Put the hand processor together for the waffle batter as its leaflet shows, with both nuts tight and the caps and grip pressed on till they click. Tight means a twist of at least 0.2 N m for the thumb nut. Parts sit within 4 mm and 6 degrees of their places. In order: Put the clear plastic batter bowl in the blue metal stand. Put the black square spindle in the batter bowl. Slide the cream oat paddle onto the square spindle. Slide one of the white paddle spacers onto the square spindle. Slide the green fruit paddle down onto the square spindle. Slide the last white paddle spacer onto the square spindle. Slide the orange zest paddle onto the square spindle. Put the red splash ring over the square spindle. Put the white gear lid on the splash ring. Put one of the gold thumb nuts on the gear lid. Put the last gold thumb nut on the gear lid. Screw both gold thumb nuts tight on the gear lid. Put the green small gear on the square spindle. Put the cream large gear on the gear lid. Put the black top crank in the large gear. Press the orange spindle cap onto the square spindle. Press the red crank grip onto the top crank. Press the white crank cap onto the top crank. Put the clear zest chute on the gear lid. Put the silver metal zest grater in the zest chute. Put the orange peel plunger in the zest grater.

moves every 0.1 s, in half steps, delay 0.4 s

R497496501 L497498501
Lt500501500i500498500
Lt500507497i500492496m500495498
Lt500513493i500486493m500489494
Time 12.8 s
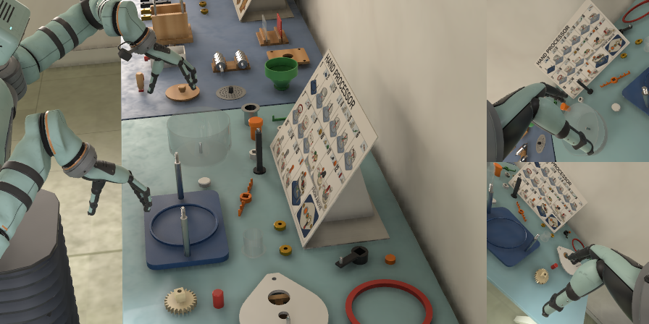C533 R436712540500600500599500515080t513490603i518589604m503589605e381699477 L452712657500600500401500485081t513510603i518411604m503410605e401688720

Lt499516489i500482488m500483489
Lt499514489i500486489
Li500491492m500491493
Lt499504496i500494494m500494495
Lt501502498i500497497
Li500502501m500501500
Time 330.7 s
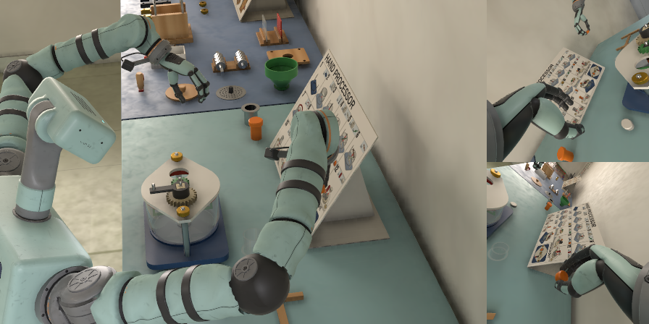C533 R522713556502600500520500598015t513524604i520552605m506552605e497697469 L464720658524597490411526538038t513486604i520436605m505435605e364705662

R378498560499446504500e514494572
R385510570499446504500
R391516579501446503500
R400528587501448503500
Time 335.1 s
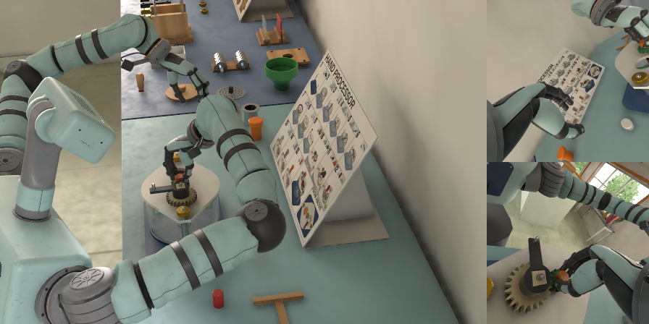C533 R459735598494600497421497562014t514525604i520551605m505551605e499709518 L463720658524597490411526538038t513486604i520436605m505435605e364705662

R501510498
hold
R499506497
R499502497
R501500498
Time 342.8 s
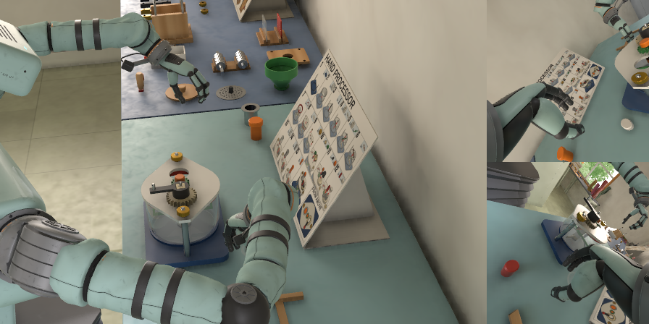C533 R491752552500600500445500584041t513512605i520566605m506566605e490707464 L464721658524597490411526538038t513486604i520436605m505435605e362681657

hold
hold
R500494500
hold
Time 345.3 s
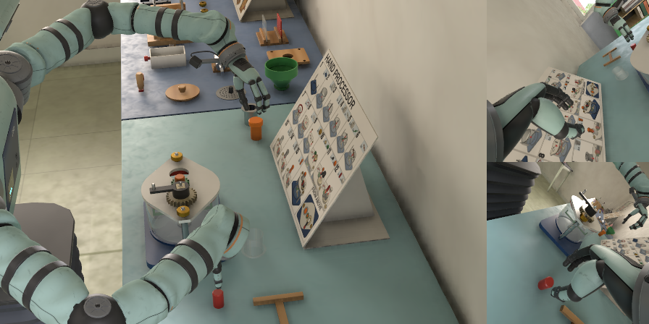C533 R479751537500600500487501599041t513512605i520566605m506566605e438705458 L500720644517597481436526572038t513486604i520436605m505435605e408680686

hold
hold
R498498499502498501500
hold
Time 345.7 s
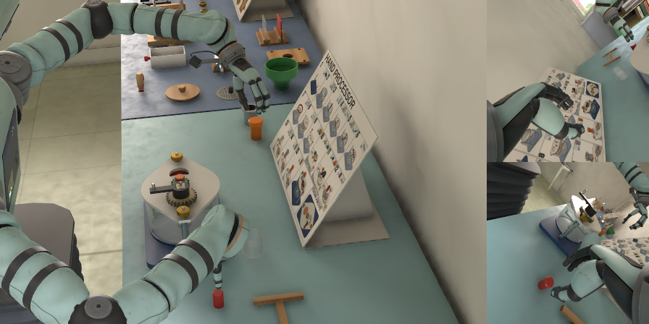C533 R479751537500600499487501599041t513512605i520566605m506566605e438705458 L500720644517597480436526572038t513486604i520436605m505435605e407680686

R499496502
hold
hold
R497520498
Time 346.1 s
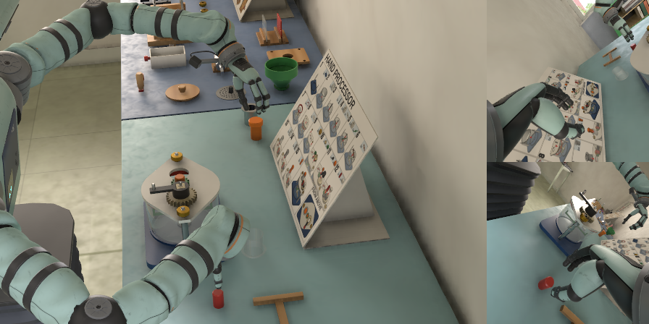C533 R479751537500600500486500599041t513512605i520566605m506566605e438705458 L499720644517597481436526572038t513486604i520436605m505435605e407680686

R496542499501500498500
R496546499
R497542498
R498534499498500499500
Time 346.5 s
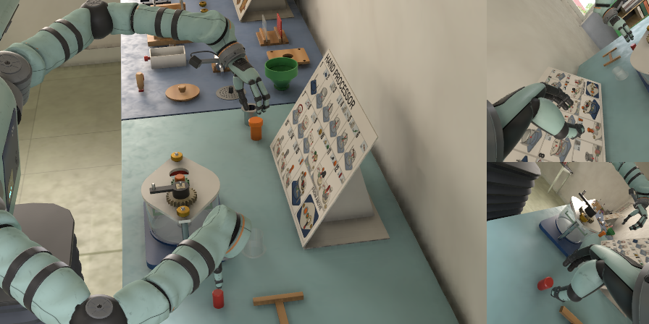C533 R479752537500600500486500599041t513512605i520566605m506566605e438706458 L500720644517597481436526572038t513486604i520436605m505435605e407680686

R497522501
R497510498
R497502498
hold
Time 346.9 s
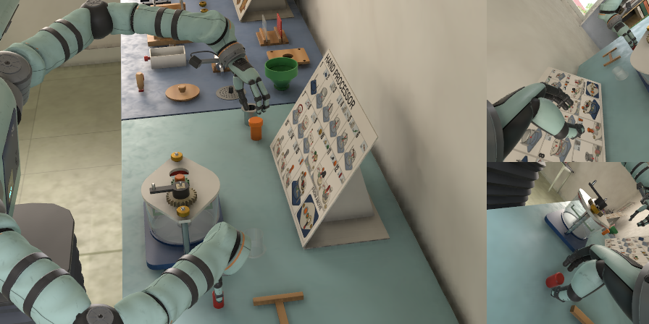C533 R478762537500600500486500599041t513512605i520566605m506566605e437712460 L500720644517597481436526572038t513486604i520436605m505435605e407680686

hold
Rt500504500i500497500m500498500
Rt500506500i500495500m500495500
Rt500506500
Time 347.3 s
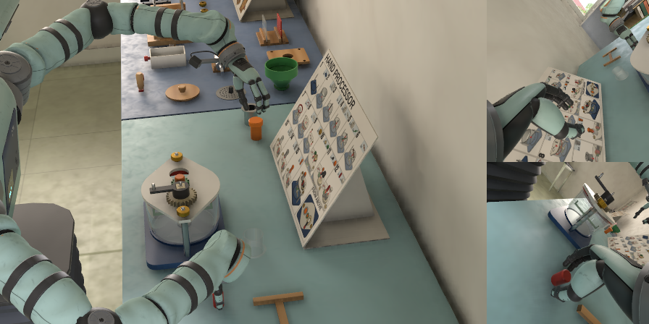C533 R478765537501600500486500599041t513512605i520566605m506566605e437713460 L499720644517597481436526572038t513486604i520436605m505435605e407680686

Rt500505500i500495500m500495500
Rt500504500i500495500m500495500
Rt500504500i500495500m500495500
Rt500504500i500495500m500495500
Rt500504500i500495500m500495500
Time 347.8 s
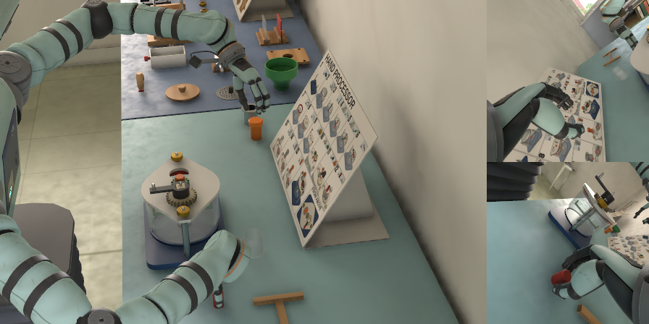C533 R478765537501600500486500599030t513519605i520561605m505561605e437713460 L500720644517597481436526572038t513486604i520436605m505435605e407680686

Rt500504500i500495500m500495500
Rt500504500i500495500m500495500
Rt500499500m500501500
Rt500507498i499498499m500498499
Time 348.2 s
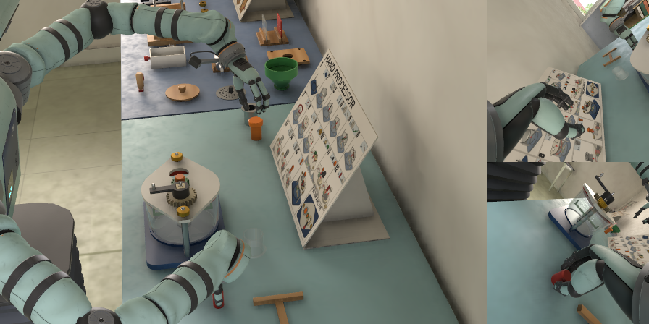C533 R478765537501600500486500599019t513523605i520555605m505555605e437713460 L500720644517597481436526572038t513486604i520436605m505435605e407680686

R498494499t501514495i499496498m500495497
R498474499t501514496
R497448501t501511497
R496422502i499495498m499494498
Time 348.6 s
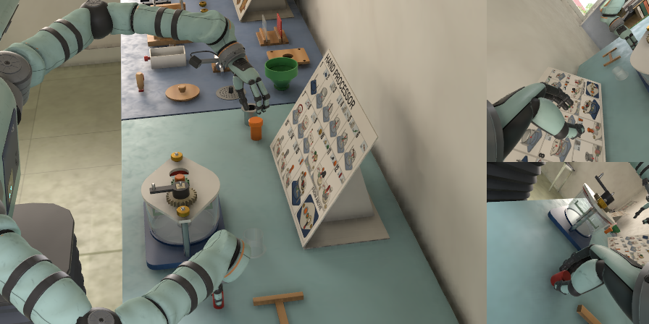C533 R478765537501600500486500599017t513523605i521552606m506554605e437713460 L499720644517597481436526572038t513486604i520436605m505435605e407680686

R497402505
R491384513t501512497i498494499m499493498
R480372525t501514495i498493498m500493497
R468374544t501515495m500492497
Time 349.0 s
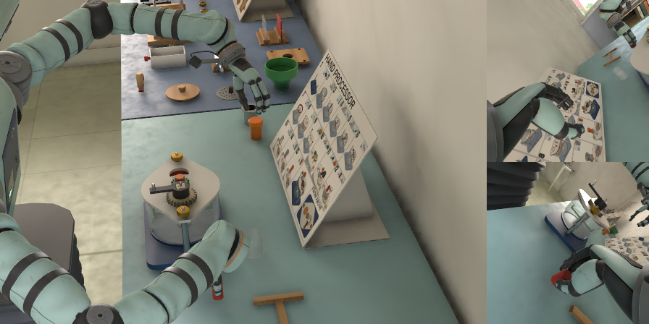C533 R478755537501600500486500599015t513525604i521552605m506554605e438707458 L500720644517597481436526572038t513486604i520436605m505435605e407680686

R457382560
R445402578
R435424593
R427450605
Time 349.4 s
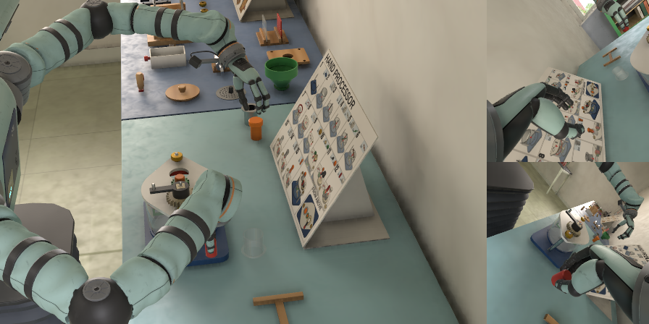C533 R474728543501600500486501599014t513526604i520552605m505553605e442693459 L500720644517597481436526572038t513486604i520436605m505435605e407680686

R423472607
R426498602503502499500
R435518589
R455530559
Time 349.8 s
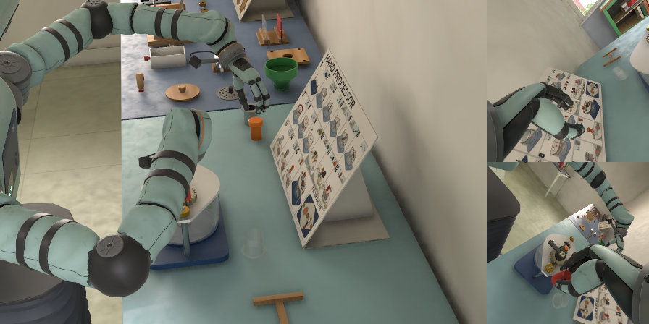C533 R461711563501600499486501599014t513526604i520552605m505553605e450682472 L499720644517597481436526572038t513486604i520436605m505435605e407680686

R474536531502502501500
R491524510
R497506501503500499500
hold
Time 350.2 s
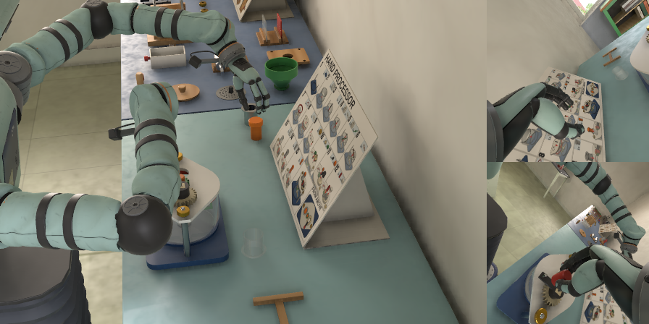C533 R447714582501600499487501599014t513526604i520552605m505553605e455681488 L499720644517597480436526572038t513486604i520436605m505435605e407680686

hold
R496508495504500501500
R495518489506500502500
R497516491504500501500
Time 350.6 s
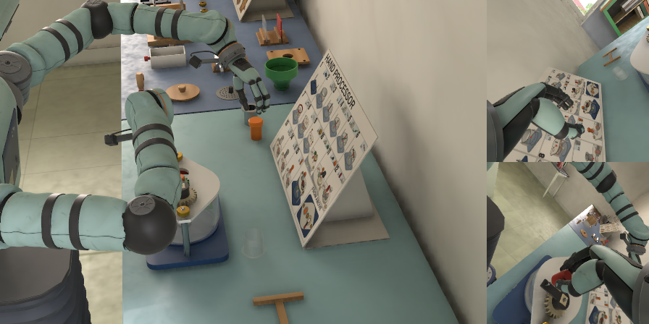C533 R446718584501600500487500599014t513526604i520552605m505553605e456684489 L500720644517597481436526572038t513486604i520436605m505435605e407680686

R498510496
R497508498
R497508498
R498506499t500515496
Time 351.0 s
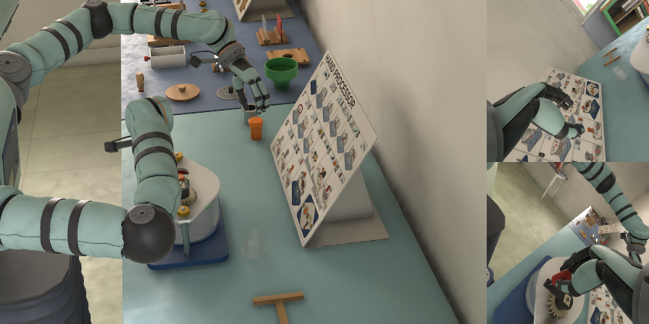C533 R446721583500600503488497599014t513526604i520552605m505553605e455687487 L499720644517597480436526572038t513486604i520436605m505435605e407680686

R498504499
R498502496
hold
hold
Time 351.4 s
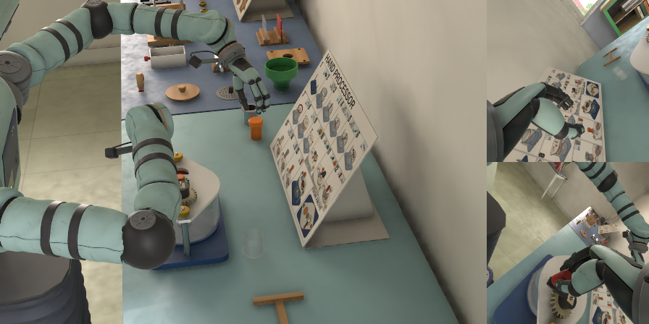C533 R446723583500600503488497599014t513526604i520552605m505553605e455689487 L499720644517597480436526572038t513486604i520436605m505435605e407680686

hold
hold
hold
hold
hold
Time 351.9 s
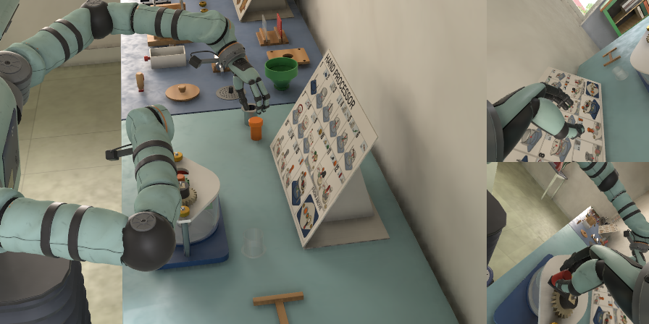C533 R446724583500600503488497599014t513526605i520552605m505553605e455689486 L499720644517597480436526572038t513486604i520436605m505435605e407680686

R497504498
R497512498
R497512498
R497510498
R498510499
R499510497
R499508497
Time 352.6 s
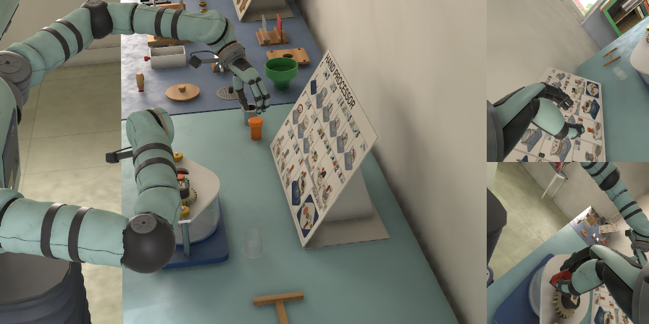C533 R446726583500600503488497599014t513526605i520552605m505553605e455691486 L500720644517597480436526572038t513486604i520436605m505435605e407680686

hold
hold
R501500498
R501496498
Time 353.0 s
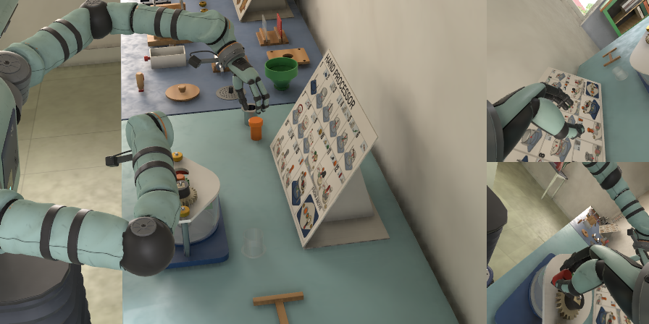C533 R445727583500600503487497599014t513526605i520552605m505553605e455692486 L499720644517597481436526572038t513486604i520436605m505435605e408680686

R500492500
R499490502
hold
R498494499
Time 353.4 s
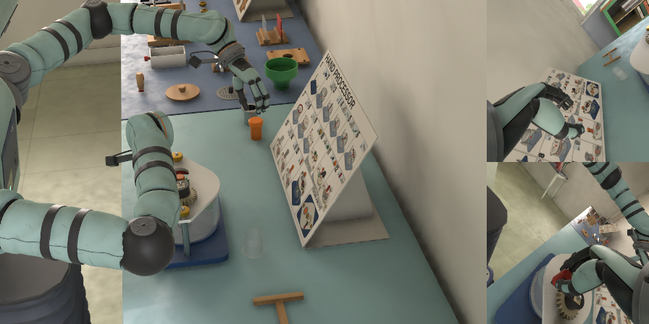C533 R445727583500600503487497599014t513526605i520552605m505553605e455692487 L499720644517597480436526572038t513486604i520436605m505435605e408680686

Rt499515495
hold
Rt499511497i499495499m500494498
Rt500504499i500498499m500498499
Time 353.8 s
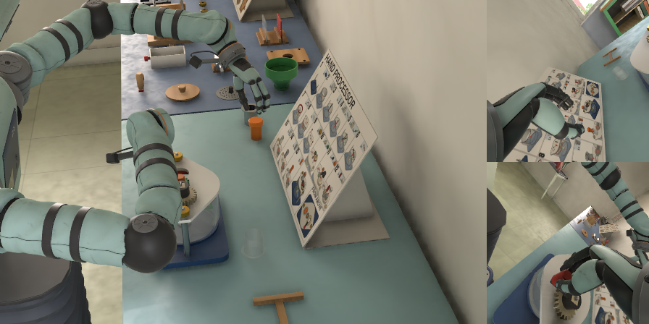C533 R446726584500600503488497599014t513526605i520552605m505553605e455691487 L500720644517597480436526572038t513486604i520436605m505435605e407680686

Rt500499500i500501500m500501500
Rt500499500i500501500m500501500
Rt500498500i500502500m500502500
Rt500498500i500502500m500502500
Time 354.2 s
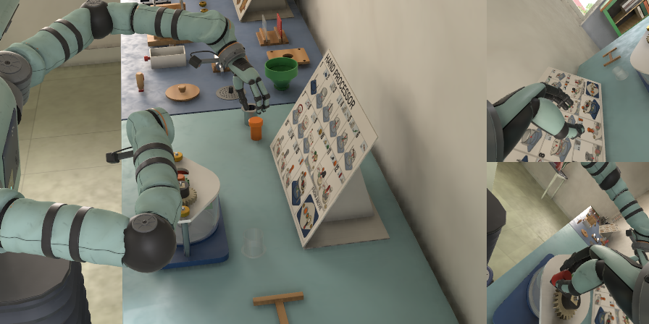C533 R446726584500600503488497599016t512525605i520553605m505554605e455691487 L500720644517597480436526572038t513486604i520436605m505435605e407680686

Rt500494500i500506500m500506500
Rt500492500i500508500m500508500
Ri500507500
hold
Ri500502500
hold
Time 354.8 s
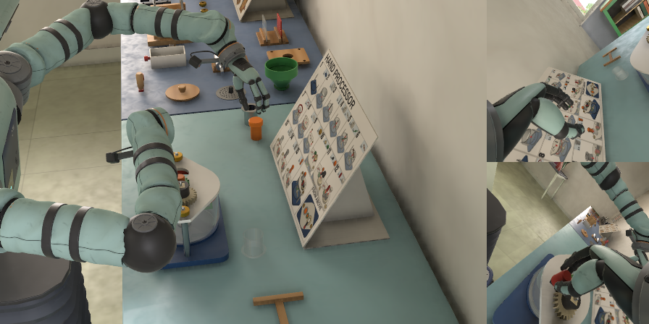C533 R446726584500600503488497599025t512520605i520558605m505559606e455691487 L499720644517597480436526572038t513486604i520436605m505435605e407680686

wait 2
R497496498
R497484498
R498470496
R499462497
R498462499
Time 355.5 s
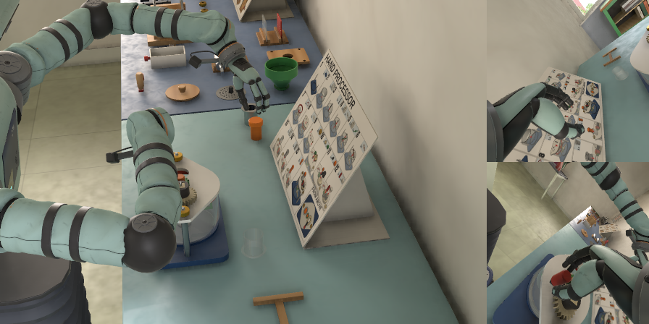C533 R446726584500600503488497599036t512515605i520563605m505564606e455691487 L499720644517597480436526572038t513486604i520436605m505435605e407680686

R497474498
hold
hold
hold
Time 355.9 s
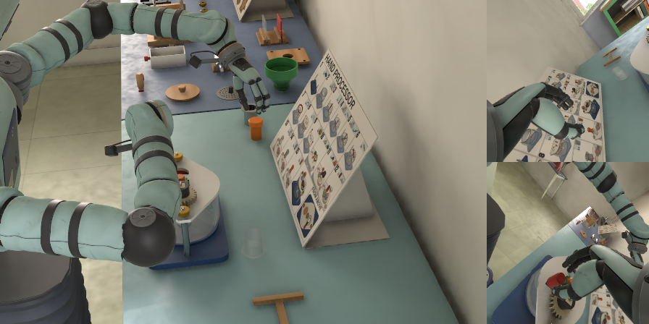C533 R446720584500600503488497599036t512515605i520563605m505564606e455686487 L499720644517597480436526572038t513486604i520436605m505435605e407680686

R505480489502504501500 L483512496502496501500t500505500i500495500m500495500
R514462476504512501500 L466532496503492502500
R531458451509520501500 L448550494507482507500
R548462426512526501500 L435566492513472513500
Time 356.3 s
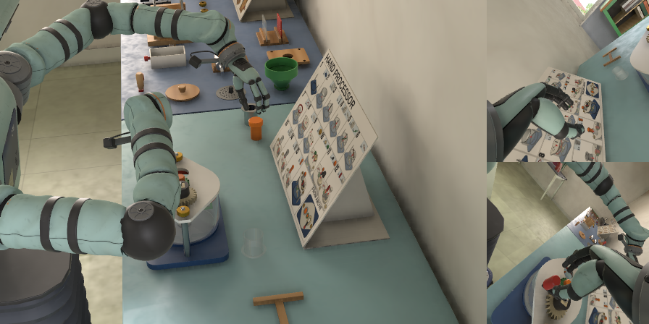C533 R446718584500600503488497599036t512515605i520563605m505564606e455685487 L500720644517597480436526572038t513486604i520436605m505435605e407680686

R563476407513528499500 L425576490515462517500
R571488396514530497500 L420582490515458520500
R574500393514532497500 L426578491512462518500
R572512397514532497500 L436568495507470514500
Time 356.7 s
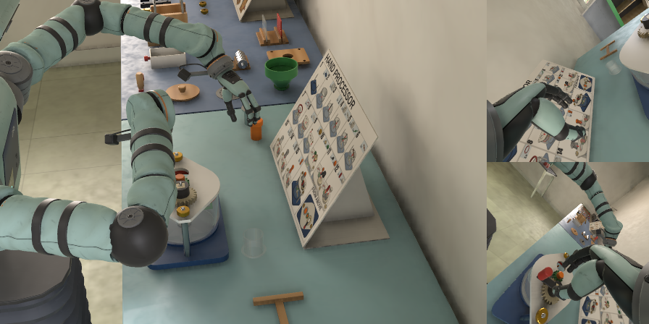C533 R453710574500600509502491600036t512515605i520563605m505564606e451682475 L489732644514598488425518564047t513491604i520431605m505431605e400677690

R563526410512530496500 L451552498503482509500
R549538427509526497500 L465534498502490504500
R531542454505518496500 L481516499
R515536478502510497500
